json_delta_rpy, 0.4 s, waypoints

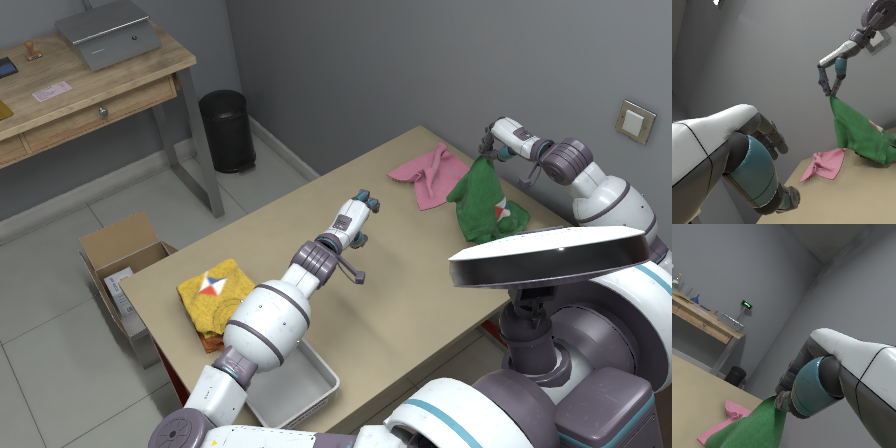R 628 -528 298, 61 -9 -79, 78 -11 61, 0, tips 19 46 154, 27 63 155, 5 59 154. L 691 -175 225, 29 -62 -73, -31 66 -69, 56, tips 21 -20 153, 30 -96 155, 6 -96 155. Base. Camera -141 536 1307, 57 -42 -70, -63 -77 -5

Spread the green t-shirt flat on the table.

{"right": {"position": {"x": 2.9, "y": 3.1, "z": 6.1}, "rotation": {"roll": 0.0, "pitch": -0.1, "yaw": 0.0}, "thumb": {"thumb_x": 5.2, "thumb_y": 30.8, "thumb_z": -12.3}, "index": {"index_x": 1.8, "index_y": -20.7, "index_z": -8.4}, "middle": {"middle_x": 1.1, "middle_y": -7.2, "middle_z": -4.0}}, "left": {"position": {"x": 0.4, "y": 1.3, "z": -0.2}, "thumb": {"thumb_x": -0.2, "thumb_y": 0.2, "thumb_z": 0.0}, "index": {"index_x": 0.0, "index_y": 0.3, "index_z": 0.1}, "middle": {"middle_x": 0.0, "middle_y": -0.1, "middle_z": 0.0}}, "base": {"forward": 0.0, "left": 0.1, "turn_left": 0.0}}
